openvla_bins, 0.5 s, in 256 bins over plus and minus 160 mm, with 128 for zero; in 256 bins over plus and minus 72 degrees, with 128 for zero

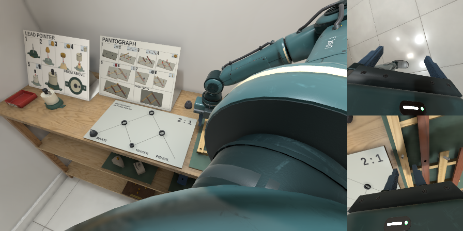R 135 36 684, 0 69 72, 95 22 -21, 37. L -297 720 528, -8 97 21, -65 -21 73, 110. Base. Head -48 46. Camera 1426, 0 -69 -72

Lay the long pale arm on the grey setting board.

128 143 144 129 127 127 87 128 128 128 128 128 128 255 128 128 128 128 128
